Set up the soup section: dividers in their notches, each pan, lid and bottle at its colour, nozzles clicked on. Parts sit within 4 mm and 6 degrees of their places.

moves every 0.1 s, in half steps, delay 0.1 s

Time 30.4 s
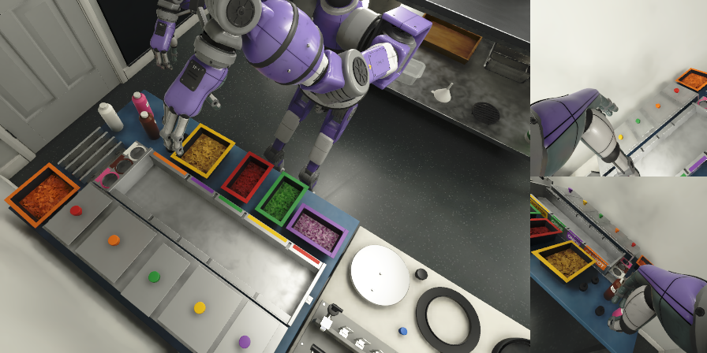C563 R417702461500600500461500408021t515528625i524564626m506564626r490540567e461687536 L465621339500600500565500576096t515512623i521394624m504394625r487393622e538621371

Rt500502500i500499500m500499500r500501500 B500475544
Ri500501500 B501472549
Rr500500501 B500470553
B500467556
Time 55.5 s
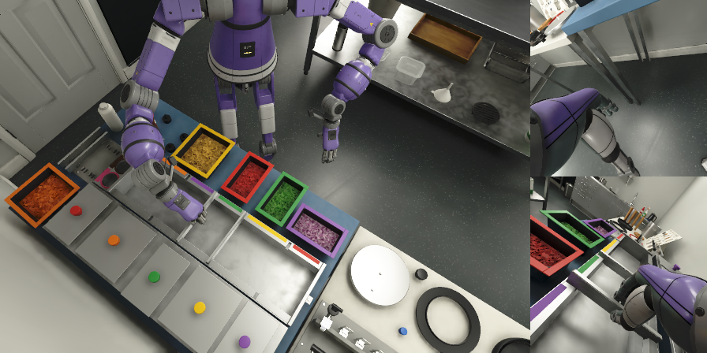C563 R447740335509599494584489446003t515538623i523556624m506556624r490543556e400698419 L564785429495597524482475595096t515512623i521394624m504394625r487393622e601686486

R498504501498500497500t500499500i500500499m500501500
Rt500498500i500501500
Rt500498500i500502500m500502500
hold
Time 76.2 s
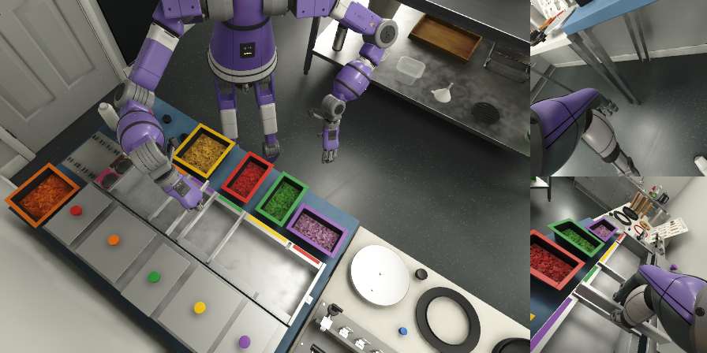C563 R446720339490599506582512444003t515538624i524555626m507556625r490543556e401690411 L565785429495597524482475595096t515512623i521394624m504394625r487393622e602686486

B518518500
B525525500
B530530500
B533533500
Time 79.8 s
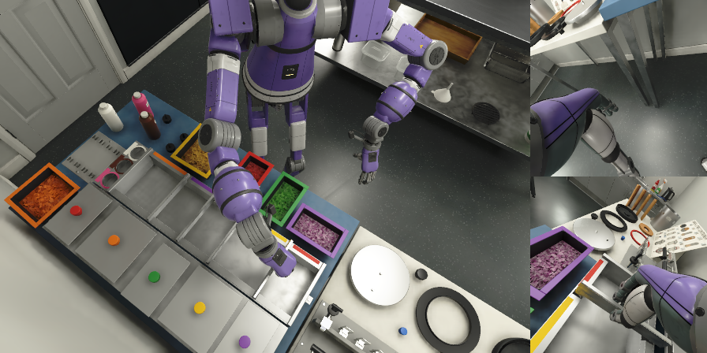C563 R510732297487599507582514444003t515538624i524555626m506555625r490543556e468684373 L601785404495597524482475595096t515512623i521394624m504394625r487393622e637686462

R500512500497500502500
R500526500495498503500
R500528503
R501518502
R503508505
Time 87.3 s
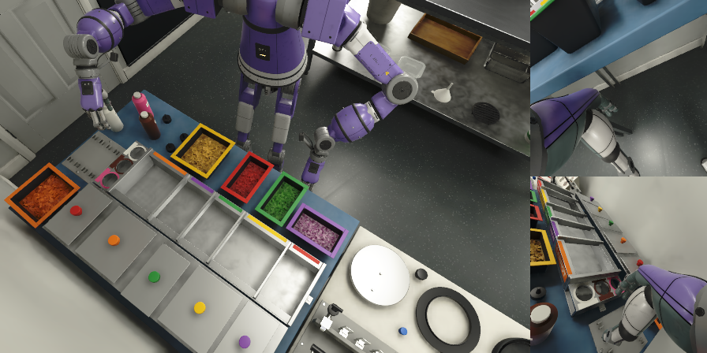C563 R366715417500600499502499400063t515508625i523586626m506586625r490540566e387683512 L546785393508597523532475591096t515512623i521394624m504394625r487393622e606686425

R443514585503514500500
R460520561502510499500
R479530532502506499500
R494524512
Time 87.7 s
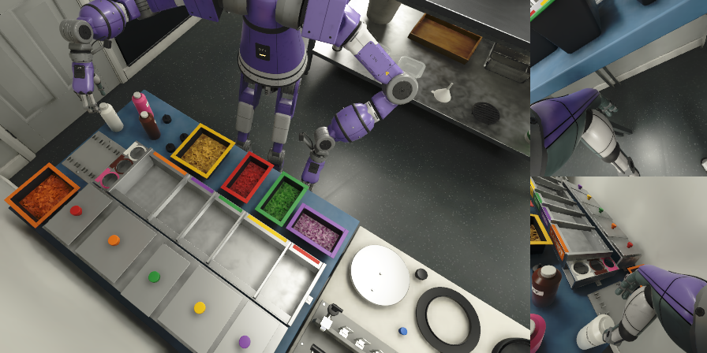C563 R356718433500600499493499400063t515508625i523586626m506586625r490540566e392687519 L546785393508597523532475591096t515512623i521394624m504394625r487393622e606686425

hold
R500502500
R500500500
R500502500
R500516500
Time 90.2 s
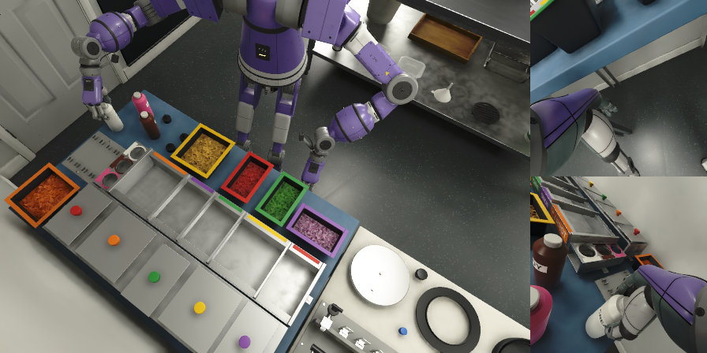C563 R356734434500600500493500400042t515516624i524573625m506573625r490540563e395692519 L546785393508597523532475591096t515512623i521394624m504394625r487393622e606686425

Rr500500497
Rr500500497
hold
R499496498r500501497
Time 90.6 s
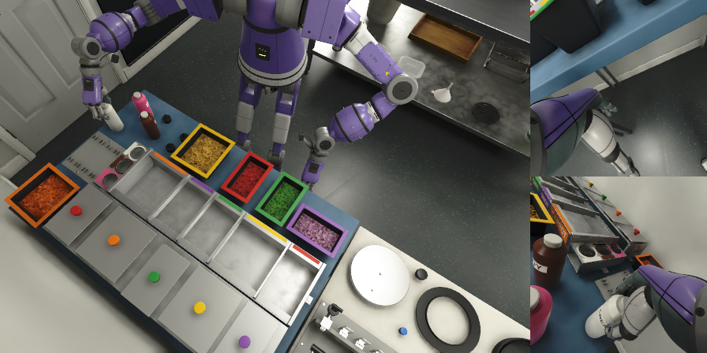C563 R356734434500600500493500400041t515516624i524572625m507573625r490540559e395692519 L546785393508597523532475591096t515512623i521394624m504394625r487393622e606686425

R499480498
R502458496
R514436485500502500500r500501499
R527424469
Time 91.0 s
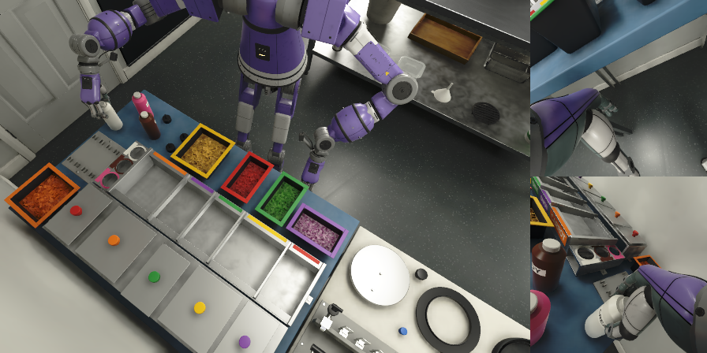C563 R356729433500600500493500400041t515516624i524572625m507573625r490541557e393690519 L546785393508597523532475591096t515512623i521394624m504394625r487393622e606686425

R543438450500504500500
R556458433500506500500
R564476425500506500500
R566484423500506500500
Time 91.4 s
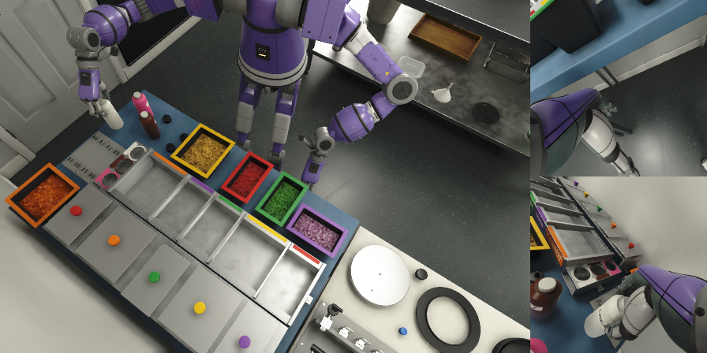C563 R366717421500600500489500401041t515516624i524572625m507573625r490542556e388685513 L546785393508597523532475591096t515512623i521394624m504394625r487393622e606686425

R566488421500506500500
R566488421
R562488426497504500500
R559492431497506500500
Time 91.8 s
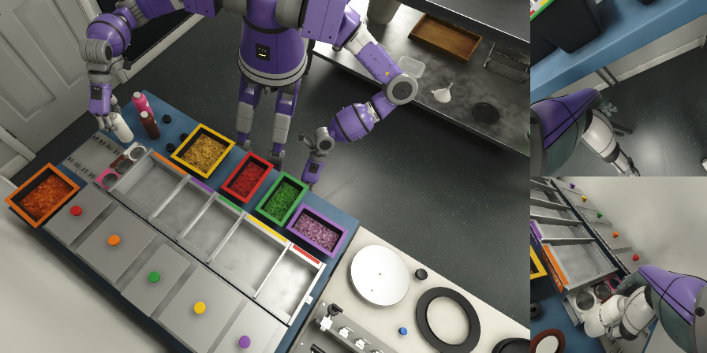C563 R379715405500600501486501401041t515516624i524572625m507573625r490542556e385686499 L546785393508597523532475591096t515512623i521394624m504394625r487393622e606686425

R541506451
R523520474
R507518493
hold
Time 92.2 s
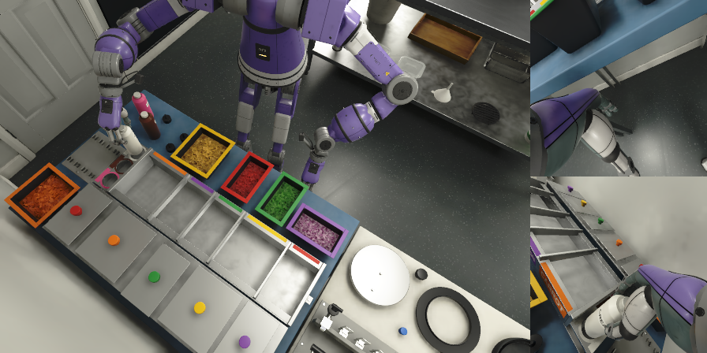C563 R387717396500600500483500401041t515516624i524572625m507573625r490542556e387690491 L546785393508597523532475591096t515512623i521394624m504394625r487393622e606686425

hold
hold
R502512499501500502500
R503528500501500504500
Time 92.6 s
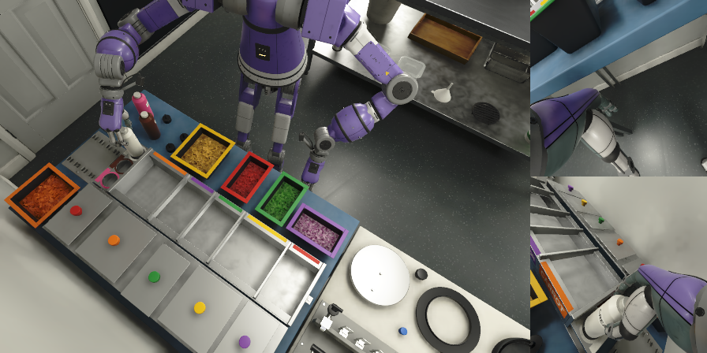C563 R387717396500600500483500401041t515516624i524572625m507573625r490542556e387690491 L546785393508597523532475591096t515512623i521394624m504394625r487393622e606686425

R503544500
R503548500
R500546500
R500540500
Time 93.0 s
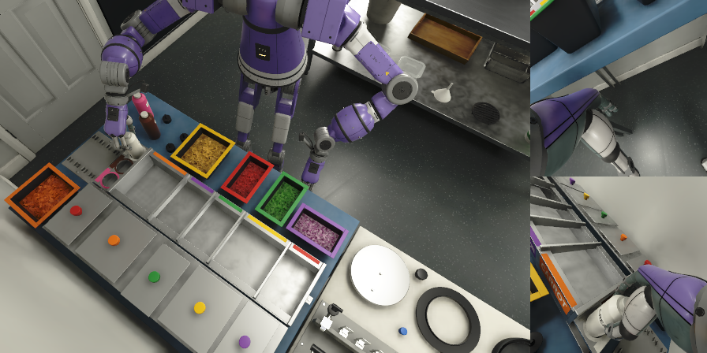C563 R387727396498600500483500401041t515516624i524572625m507573625r490542556e390694493 L546785393508597523532475591096t515512623i521394624m504394625r487393622e606686425

R500532500
R500522500t502518497i498490498m499491497r500501500
R500510500t501506499i499497499m500497499
Rt500499500i500501500m500501500r500499500
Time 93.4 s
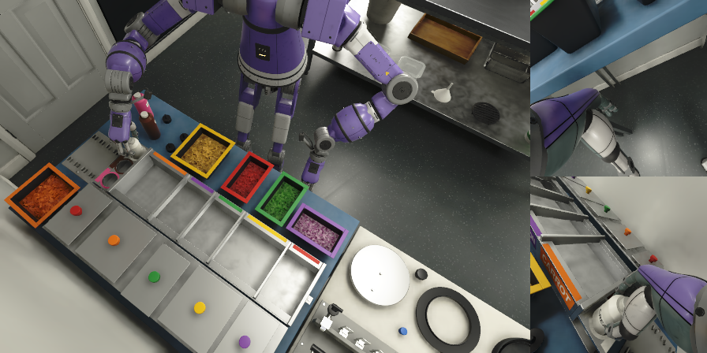C563 R387733395498600500483499401042t516516624i524572625m506573625r490543556e391696493 L546785393508597523532475591096t515512623i521394624m504394625r487393622e606686425

Ri501501500m500502500r500499500
Rt500499500i500502500m500502500
Rt500499500i500502500m500502500
Rt500495500i500507500m500507500r500500502
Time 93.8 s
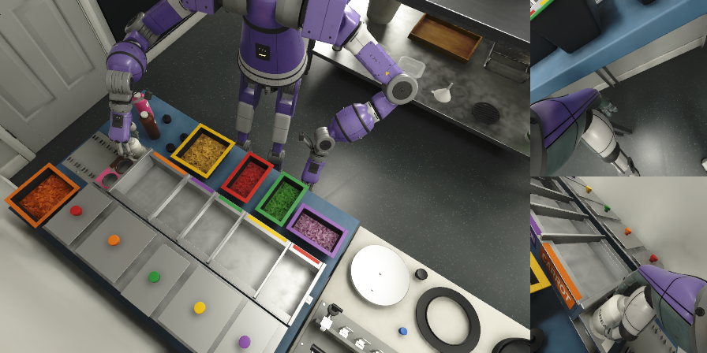C563 R387733396498600500483500401047t515513624i524575625m506575625r490542556e391696493 L546785393508597523532475591096t515512623i521394624m504394625r487393622e606686425

Rt500495500i500508500m500507500r500499505
Rt500498500r500499505
Rr500499506
Rt500501500r500499505
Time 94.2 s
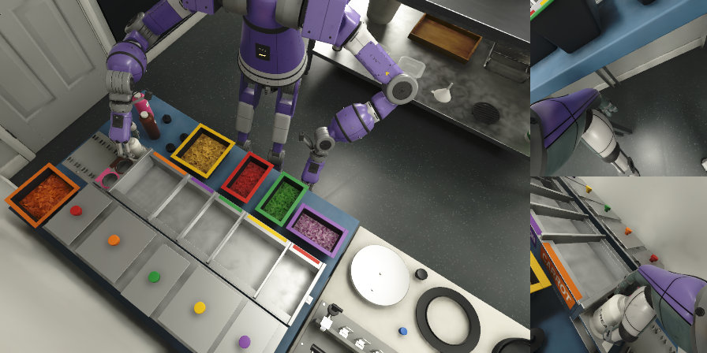C563 R387733396498600500483500401058t515510624i524582625m506582625r490541561e391696493 L546785393508597523532475591096t515512623i521394624m504394625r487393622e606686425

Ri499500500
hold
Rr500500501
hold
R500498500
R500480500
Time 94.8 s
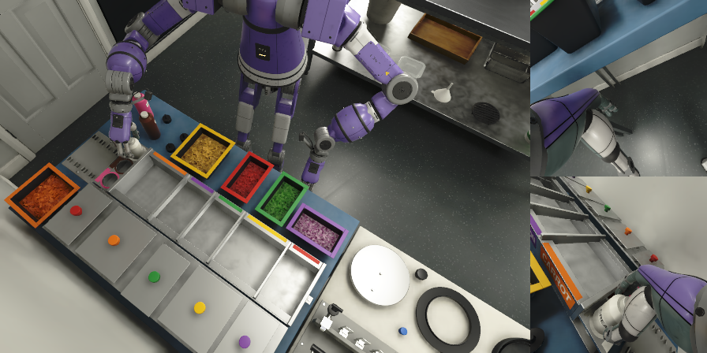C563 R387733396498600500483500401058t515510624i523583625m506583625r490540566e391696493 L546785393508597523532475591096t515512623i521394624m504394625r487393622e606686425

R497456500
R493430497498502501500
R487418495496504501500t500503500i500497500m500497500
R457442484488510504500t500509500i500491500m500492500
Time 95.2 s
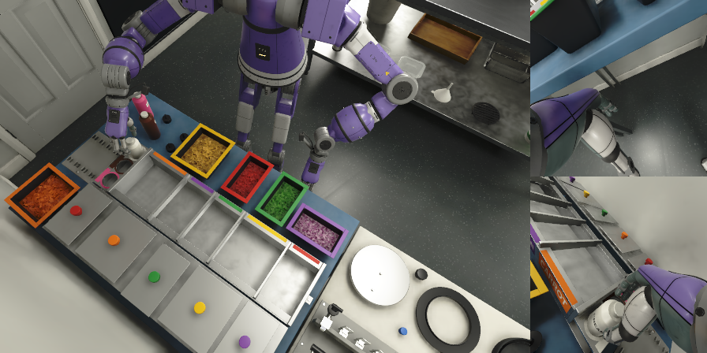C563 R386722395497600499482499402057t515510624i523583625m506583625r490540566e388691492 L546785393508597523532475591096t515512623i521394624m504394625r487393622e606686425

R425476475479516508500t500512500i500488500m500488500
R409502469473522510500t500507500i500493500m500493500
R406510469471522511500t500505499i500498500m500497499r500500499
R406512469471522511500t499500500i500499500m500498500r499500500
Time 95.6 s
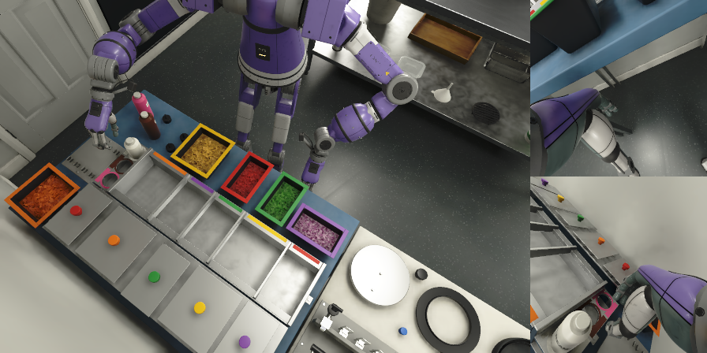C563 R371717390491598485471483406036t515521624i523572625m506572625r490540566e389693492 L546785393508597523532475591096t515512623i521394624m504394625r487393622e606686425

R408512468471522511500t500503500i500497500m500497500r500500501
R408510468471522511500t500506499m500496499r500500499
R408512468472522513500t500501500i500499500m500499500r501500500
R408518468472522513500t500504500i500498500m500498500
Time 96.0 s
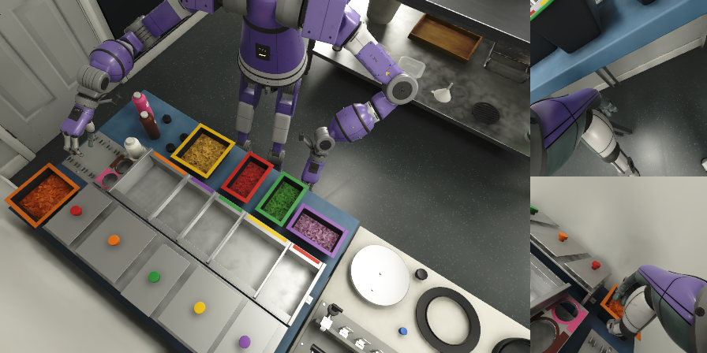C563 R351719382480592467459462417029t515525624i523569625m506568624r490540566e392698488 L546785393508597523532475591096t515512623i521394624m504394625r487393622e606686425

R416528469472522513500t501512498i500494499m500494499r500501498
R437552477478518511500t500499500i500501500m500501500r499500500
R460570485487510507500m500503501
R479568491492506503500i500503501
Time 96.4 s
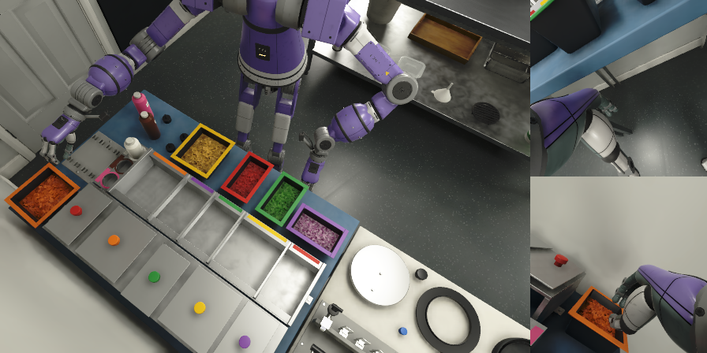C563 R334727377469584456452446431023t515529623i523567625m506567625r490540565e398702479 L546785393508597523532475591096t515512623i521394624m504394625r487393622e606686425

R493550497r500500501
R500528500
hold
hold
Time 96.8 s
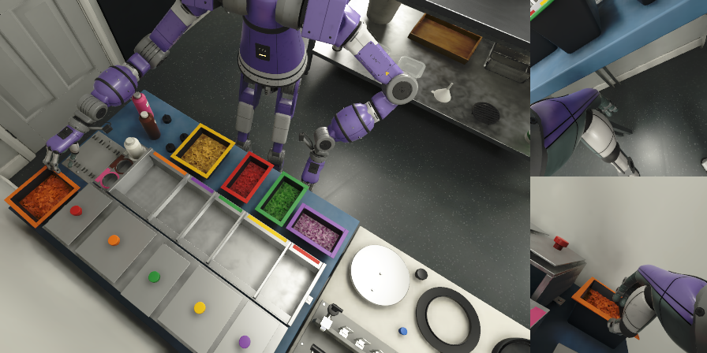C563 R333735376467583455451444433030t515524624i523569626m506569625r490540566e399704477 L546785393508597523532475591096t515512623i521394624m504394625r487393622e606686425

hold
hold
Re484486509
Re473474514
Re472470513
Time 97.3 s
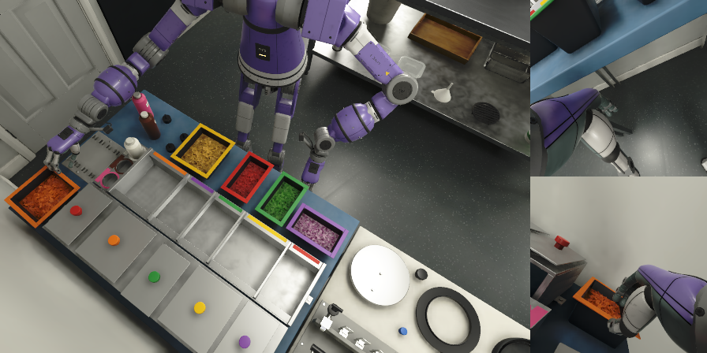C563 R333735376467583455451444433030t515524624i523569626m506569625r490540566e397701478 L546785393508597523532475591096t515512623i521394624m504394625r487393622e606686425

Re475474510
Re477474509
Re477474506
Re479472505
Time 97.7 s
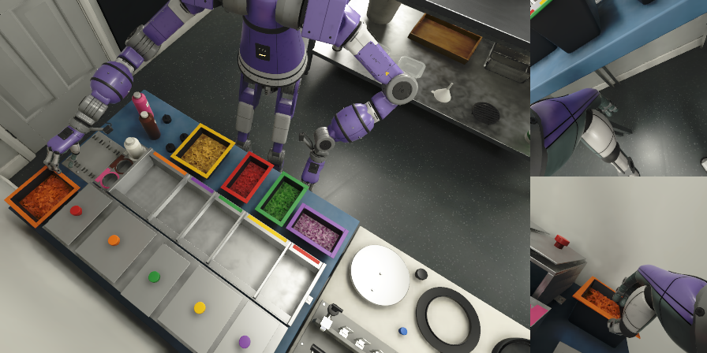C563 R333735376467583455451444433030t515524624i523569626m506569625r490540566e392696480 L546785393508597523532475591096t515512623i521394624m504394625r487393622e606686425

Re482476503
R500500500
hold
hold
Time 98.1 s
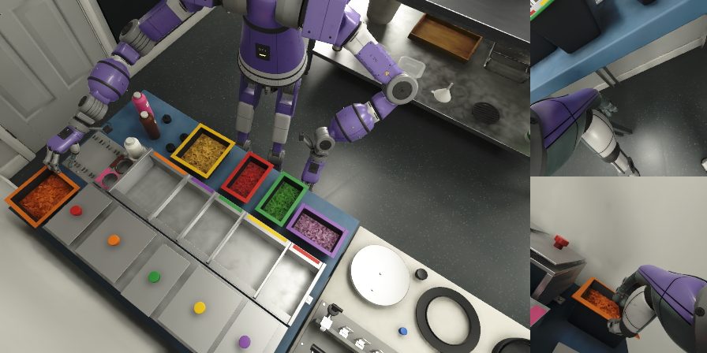C563 R333736376467583455451444433030t515524624i523569626m506569625r490540566e390693481 L546785393508597523532475591096t515512623i521394624m504394625r487393622e606686425

R495514493
R490526485
R485538479
R483540476t500502501i500496500m500497500
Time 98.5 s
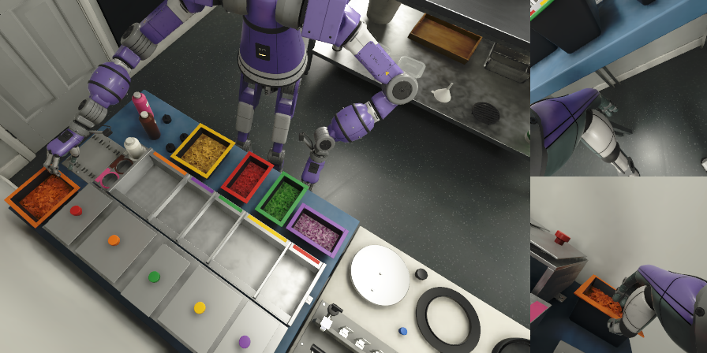C563 R330740373467583455451444433030t515524624i523569626m506569625r490540566e392694475 L546785393508597523532475591096t515512623i521394624m504394625r487393622e606686425

R488534479t500504501i500494500m500495500
R492522486t500505500m500495500
R497512495t500508498i500496499m500496499
Rt502522493i499489497m499490496r500500497
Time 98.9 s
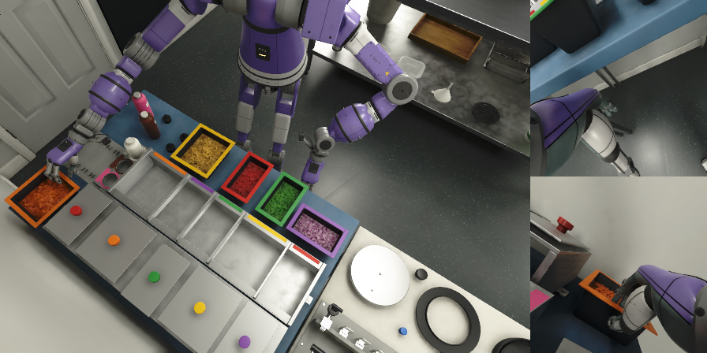C563 R329746370467583455451444433019t515530624i523563625m506564625r490540566e395695466 L546785393508597523532475591096t515512623i521394624m504394625r487393622e606686425

Rt500501500i500501500m500499500r501500500
Ri501501501m500500501r500500501
Rt499490503i501504501m501499502
hold
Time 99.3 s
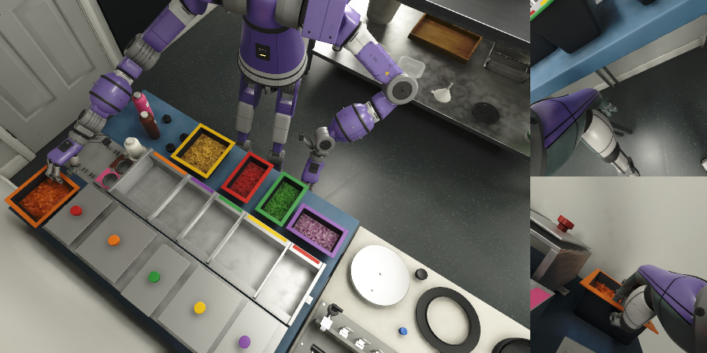C563 R329746370467583455451444433014t515532624i524561625m506560625r490540566e395695466 L546785393508597523532475591096t515512623i521394624m504394625r487393622e606686425

Rm500495500
Rm500495500
Rm500495500
Rt501512497i499495499m499495497r500500499
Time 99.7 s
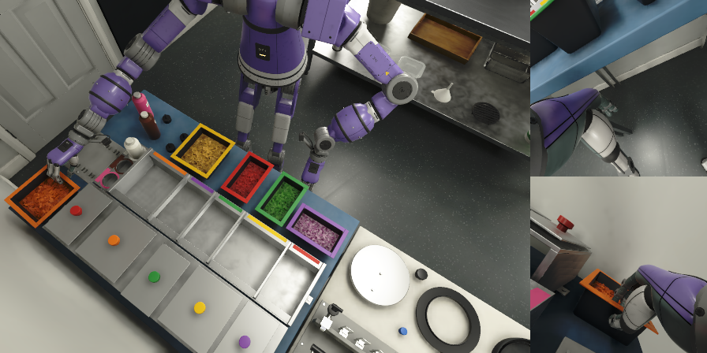C563 R329746370467583455451444433014t515530624i524562625m507555626r490540566e395695466 L546785393508597523532475591096t515512623i521394624m504394625r487393622e606686425

Rt504535485i497484494m498485490r500500497
Rt508549467i496474487m498476483
Rt509546464i496477487m500473480r500500497
Rt509544466i497476487m501472480r500500497
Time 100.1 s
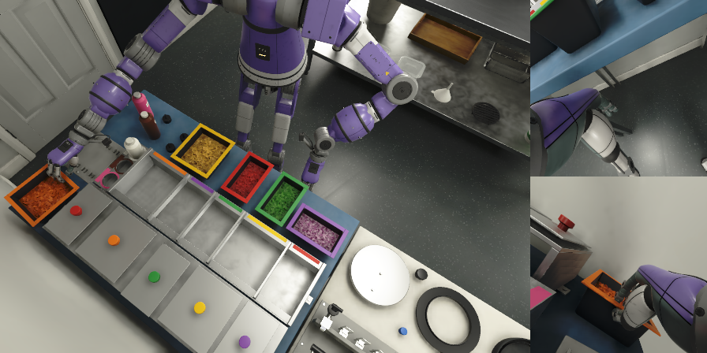C563 R329746370467583455451444433000t516543621i522555623m505553624r490540563e395695466 L546785393508597523532475591096t515512623i521394624m504394625r487393622e606686425

Ri497475486
Rr500500497
hold
Rr500501497
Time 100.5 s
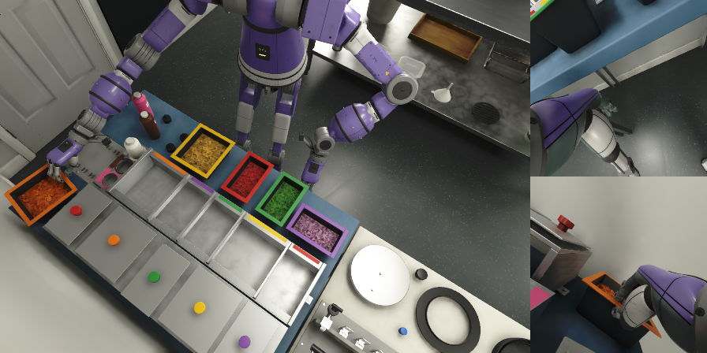C563 R329746370467583455451444433000t517543621i522555624m506553624r490540560e395695466 L546785393508597523532475591096t515512623i521394624m504394625r487393622e606686425

R500496500
R499478498
R499456498t506542468i496474485r500501498
R500428500
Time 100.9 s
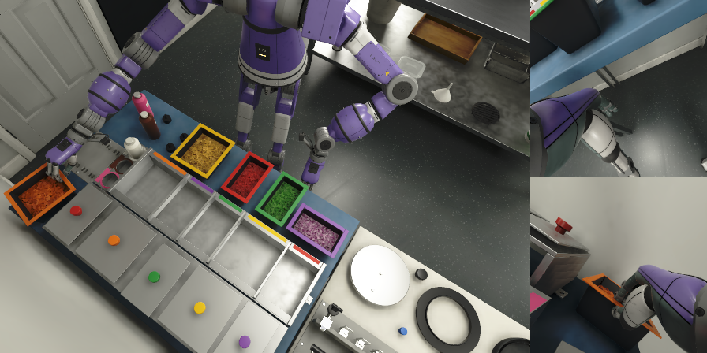C563 R328742370467583455451444433000t517543621i522556624m506552624r490541557e393693468 L546785393508597523532475591096t515512623i521394624m504394625r487393622e606686425

R501404502
R507396503
R514396502
R528400505498498501500e468448538
